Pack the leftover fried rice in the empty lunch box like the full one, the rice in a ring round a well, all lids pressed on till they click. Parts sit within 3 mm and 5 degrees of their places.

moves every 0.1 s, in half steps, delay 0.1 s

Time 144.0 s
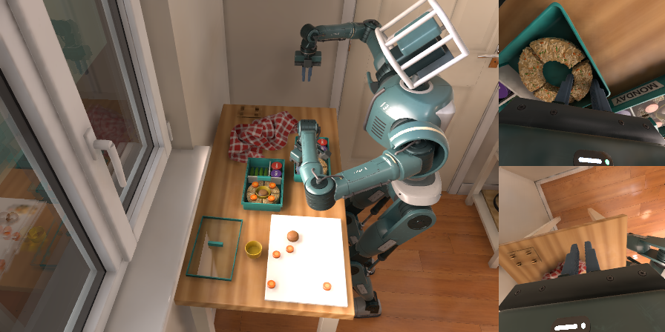C544 R556736632500600500599500489013e624695659 L542769519501600501423501436032e543712445

hold
hold
L500500500500500500506
hold
hold
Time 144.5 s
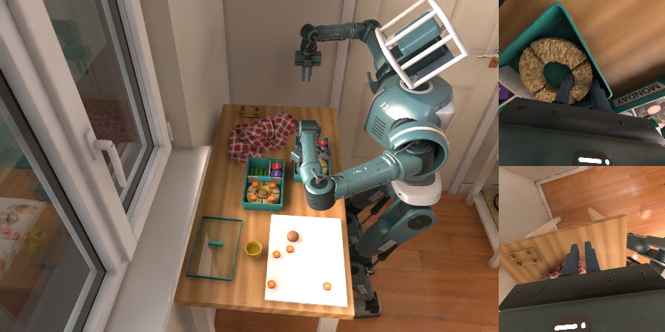C544 R556736632500600500599500489013e624695659 L542769519501600501423501436038e543712445

hold
L500488500
L500466500
L499444494e497464492
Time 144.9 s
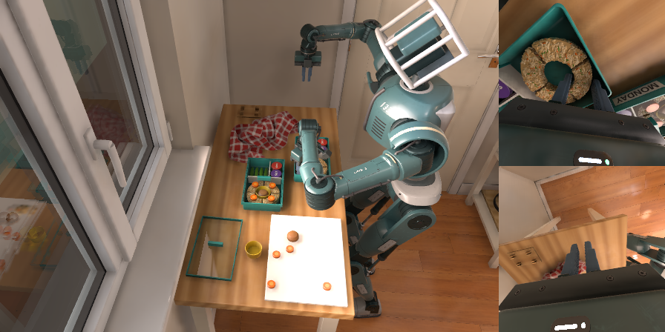C544 R556736632500600500599500489013e624695659 L542766519501600501423501436038e543711445

L496432486
L487444459
L473468423
L465490395
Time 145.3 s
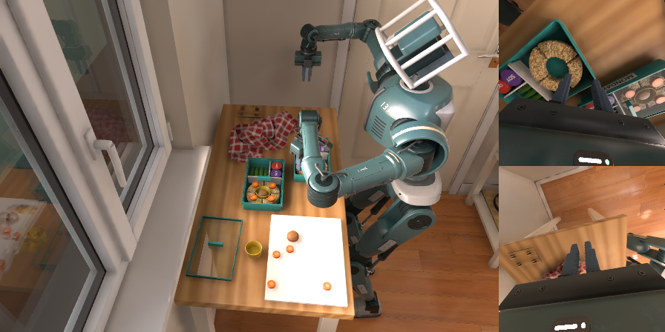C544 R556736632500600500599500489013e624695659 L539755510501600501423501436038e546704436

L462498384
L460500382
L460500382
L462500384
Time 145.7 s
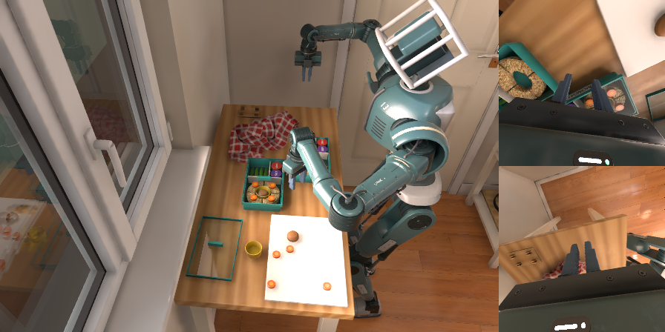C544 R556736632500600500599500489013e624695659 L531754484500600502423501436038e560703415

L460500382498500498500
L460500384
L460500384e554486459
L460500384500500500500
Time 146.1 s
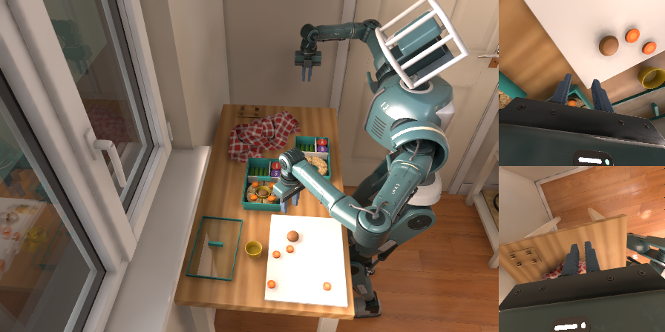C544 R556736632500600500599500489013e624695659 L522754457501600501423501436038e573702404

L460500384
L463504390
L464510400
L473520427
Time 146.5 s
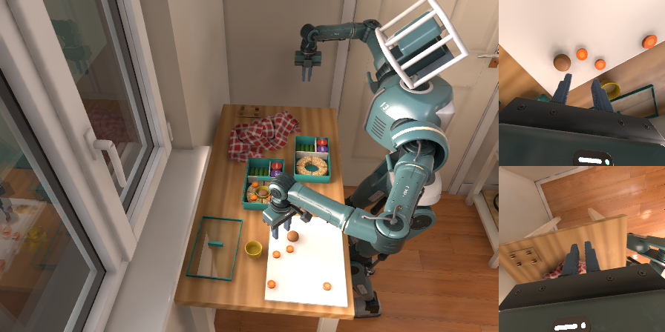C544 R556736632500600500599500489013e624695659 L515755435501600501423501436038e579701400

L487530461
L497526488
L500512500500500500500
hold
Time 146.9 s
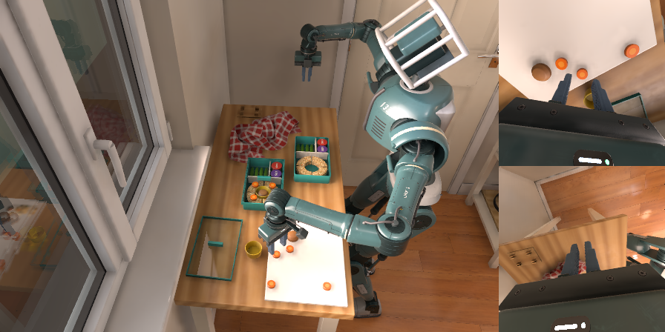C544 R556736632500600500599500489013e624695659 L513760427501600501423501436038e581703399

hold
hold
L498500500
hold
L500500500
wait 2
L500522500500500502497
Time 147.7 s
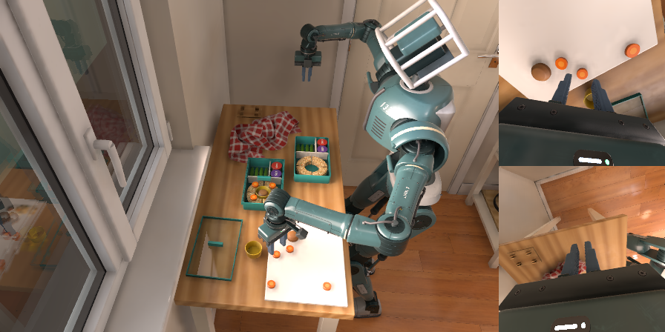C544 R556736632500600500599500489013e624695659 L513760428501600501423501436038e580703399

L498544500
L498546500
L498534500500500500497
L500520500
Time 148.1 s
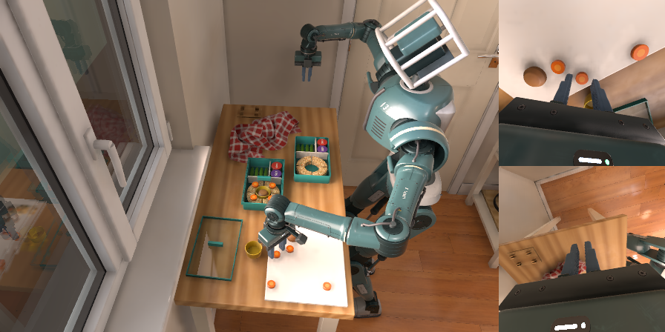C544 R556736632500600500599500489013e624695659 L512768428500600501423500436032e580705400

L502506500500500500497
hold
L500500500500500500497
hold
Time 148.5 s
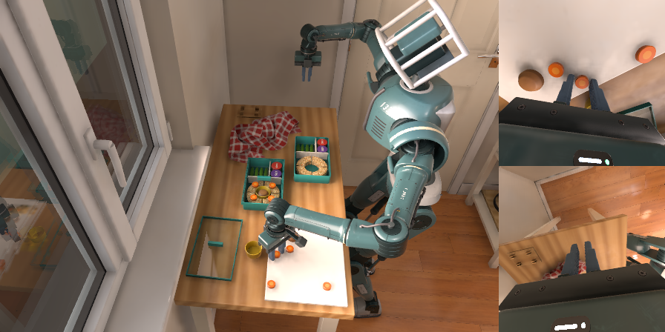C544 R556736632500600500599500489013e624695659 L512769427500600501423500436026e580705400

L500500500500500500497
hold
L500500500500500500497
hold
L500496500
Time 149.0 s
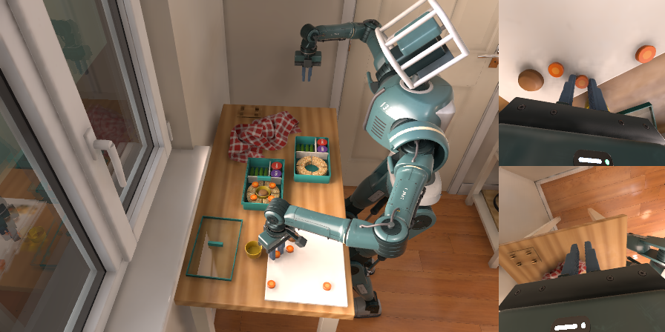C544 R556736632500600500599500489013e624695659 L512770427500600501423500436024e580705400

L500476500
L500454502
L503436508498500500500
L509430523
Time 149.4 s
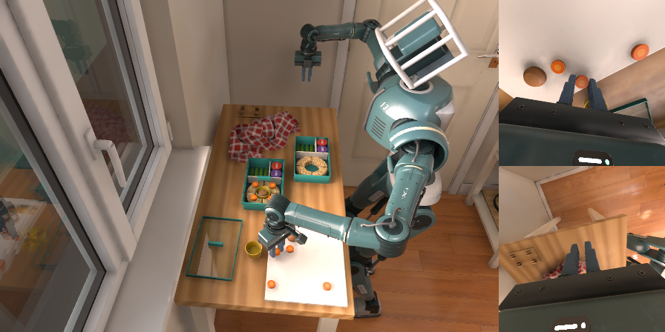C544 R556736632500600500599500489013e624695659 L512763428500600501423500436024e580703399

L519450558
L527478593e479492511
L533496611500500500500e468492518
L536500619e462500523
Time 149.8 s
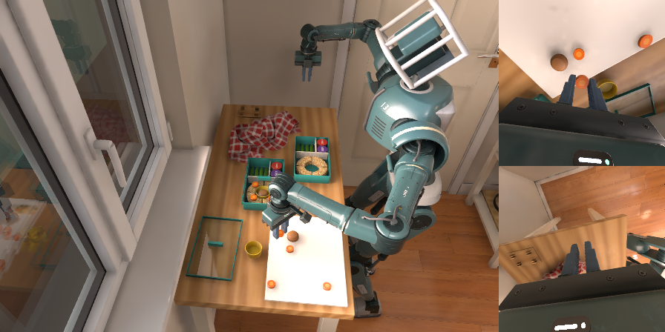C544 R556736632500600500599500489013e624694659 L517754443500600500423500436024e576701402

L536500619
L536500619500500500500
L536500617
L536500619
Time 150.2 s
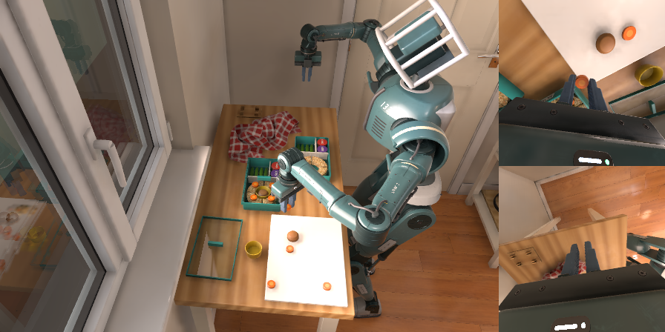C544 R556736632500600500599500489013e624694659 L525754470500600500423500436024e564703411

L534500619e434500568
L537500620
L536500619
L534500617500500502500
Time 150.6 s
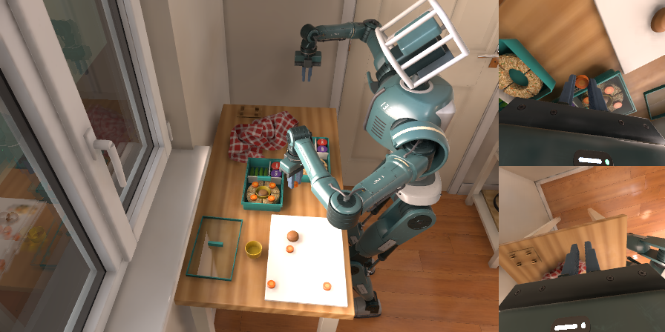C544 R556736632500600500599500489013e624694659 L532754497500600500423500436024e550703428

L534500619
L534500615
L533504609
L530508599
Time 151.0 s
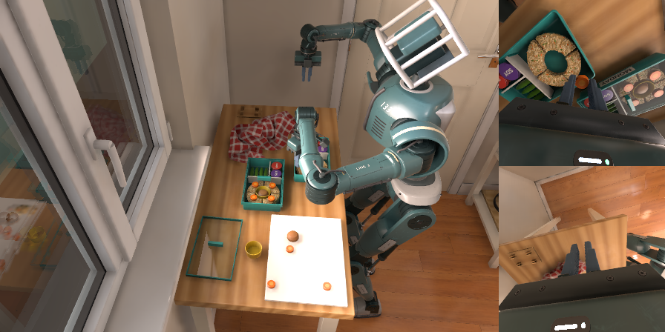C544 R556736632500600500599500489013e624694659 L539754519500600500423499436024e542704446

L520518562
L509526527
L501518506
hold
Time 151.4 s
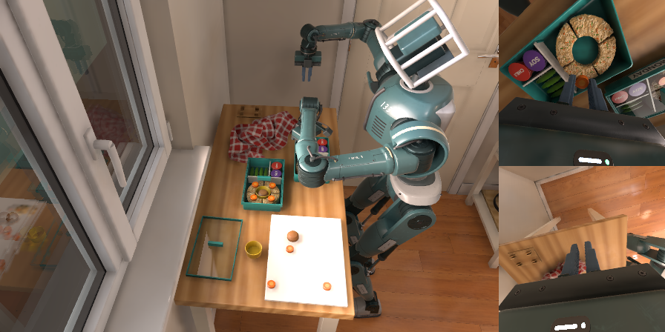C544 R556736632500600500599500489013e624694659 L544758534500600500423499436024e539706461

L500500500
hold
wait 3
L500500498
hold
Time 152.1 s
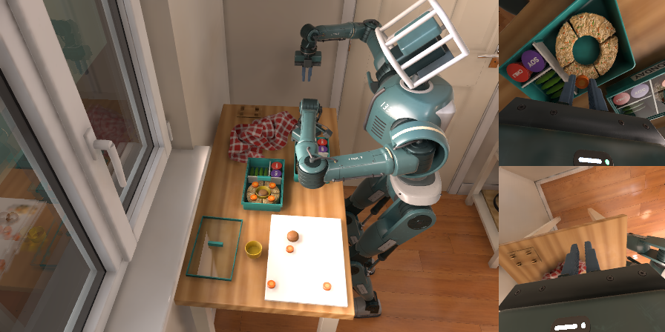C544 R556736632500600500599500489013e624694659 L543758534500600500423500436024e539706461

hold
hold
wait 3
L498518502502500498500
L498534504
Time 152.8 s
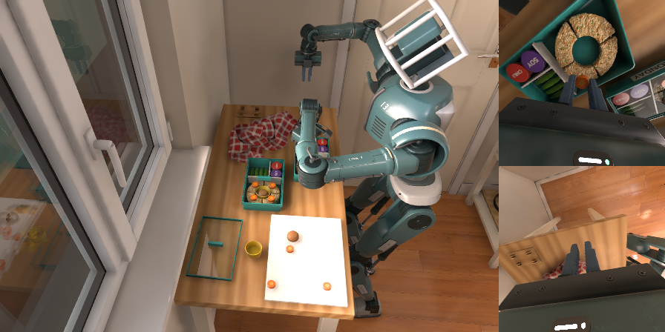C544 R556736632500600500599500489013e624694659 L543759534500600500423500436024e539706461

L500536502502500498500
L502526502
L500512500
hold
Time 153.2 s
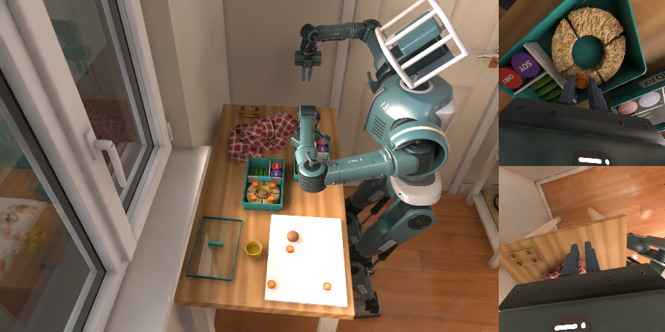C544 R556736632500600500599500489013e624694659 L543766535501600501423502436024e540711460

hold
L500500500500500500506
hold
hold
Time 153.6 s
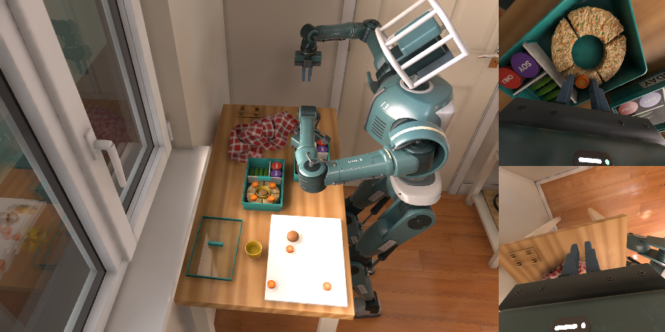C544 R556736632500600500599500489013e624694659 L543766535501600501423502436030e540711460

hold
L500488500
L500464500
L496450486500500500509
L493452461500502500500
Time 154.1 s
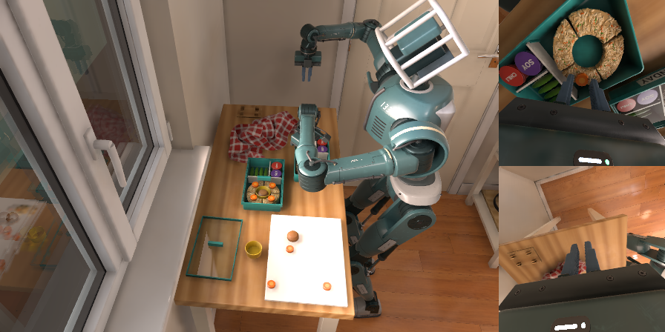C544 R556736632500600500599500489013e624694659 L543761534501600501423502436030e540707459

L485466429500506500500
L478484398500508500500
L476496380500508498500
L475502376498510498500e548492383
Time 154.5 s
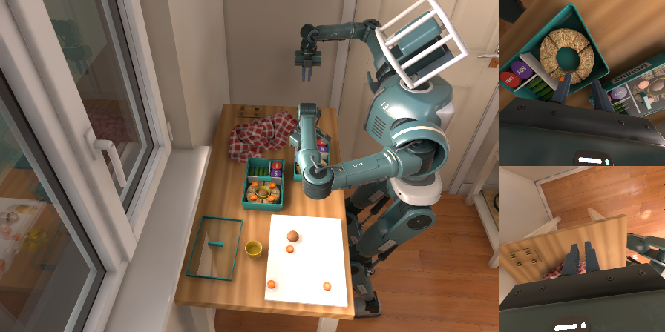C544 R556736632500600500599500489013e624694659 L540754516501600502420502439039e545705439

L475502378498510500500e557488390
L475500376500508500500
L475500376500508498500
L473500376498510498500
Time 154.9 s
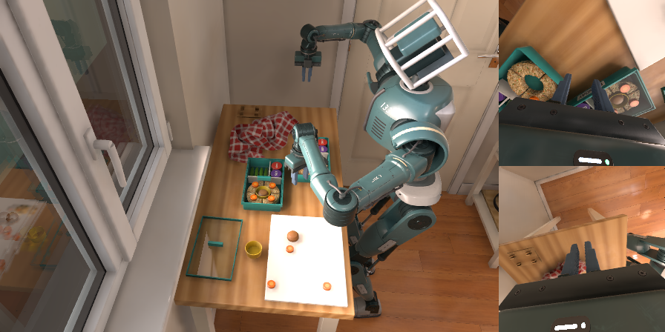C544 R556736632500600500599500489013e624695659 L535755492501600502417502444039e555703421

L473500378498510500500
L473500378500508500500
L475500378500508500500
L475500376500510500500
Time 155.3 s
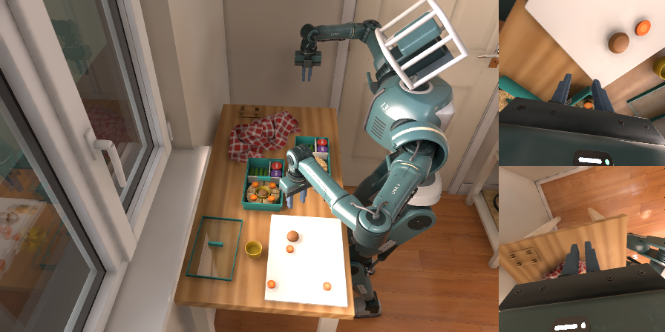C544 R556736632500600500599500489013e624695659 L529754461501600502413502451039e576703402

L476504384500510500500e555488471
L477508390498508498500
L482516420498506500500
L491530459500504500500
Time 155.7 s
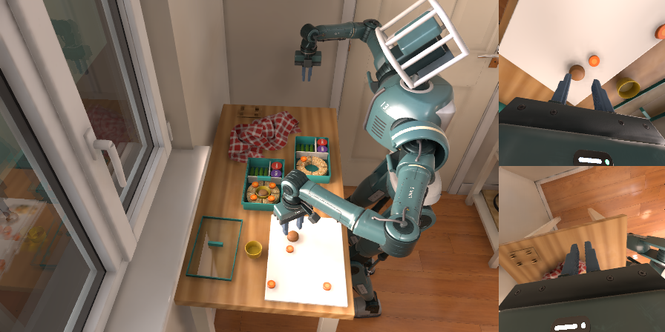C544 R556736632500600500599500489013e624694659 L524756436502600501410502456039e587701396

L496528486
hold
hold
hold
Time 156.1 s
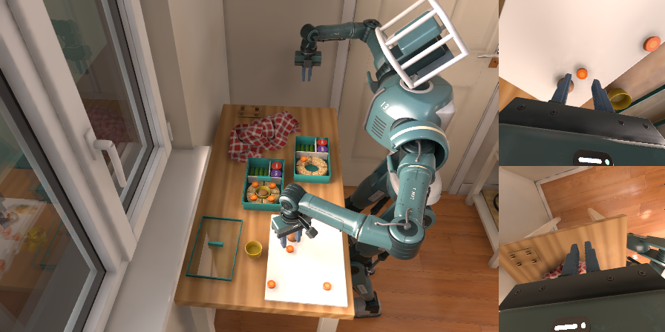C544 R556736632500600500599500489013e624694659 L524760432501600501409502458039e587702396

hold
hold
L498500504
hold
hold
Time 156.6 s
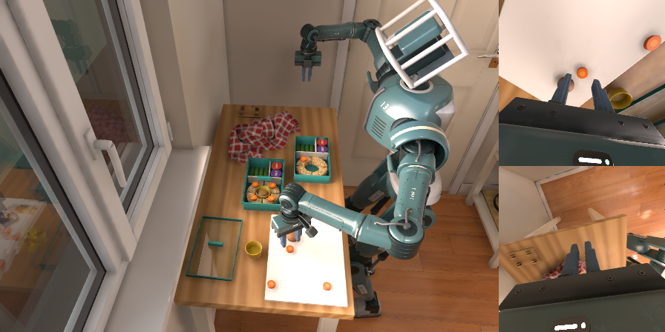C544 R556736632500600500599500489013e624694659 L523760433501600501409502458039e587702396

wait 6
L502500498
hold
hold
hold
L500524498498500502497
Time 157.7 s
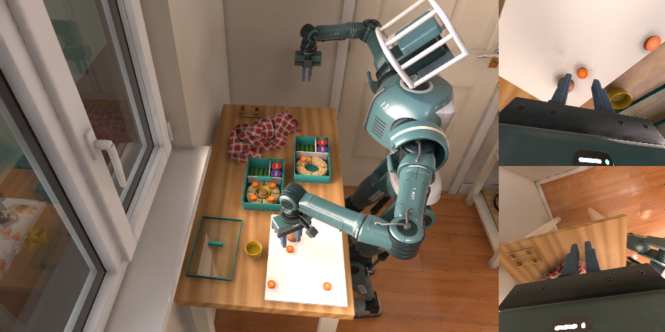C544 R556736632500600500599500489013e624694659 L524760433501600501409502458039e587702396

L500544498
L500546498498502502497
L500536500
L500520500500500500497
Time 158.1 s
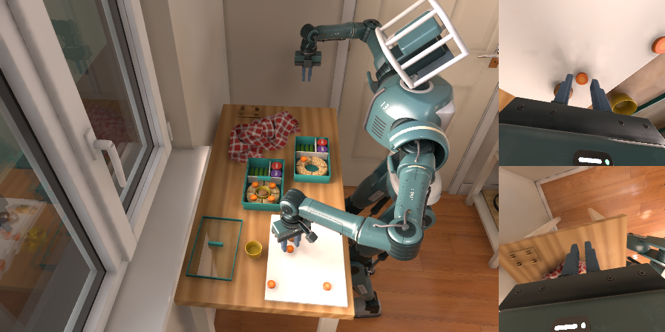C544 R556736632500600500599500489013e624694659 L523768432500600500409500458034e587704396

L500506500
L500500500500500500497
hold
L500500500500500500497
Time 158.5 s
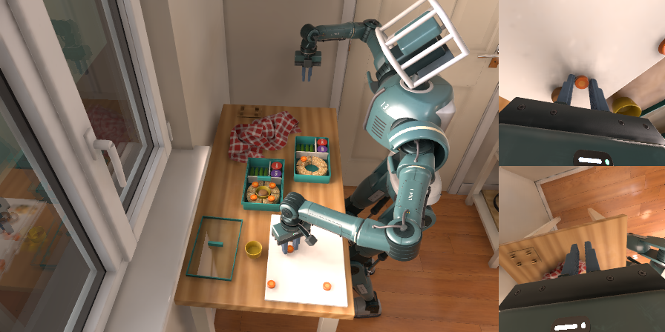C544 R556736632500600500599500489013e624694659 L523770432500600500409500458028e587704396

hold
L500500500500500500497
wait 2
L500496500
L500474500
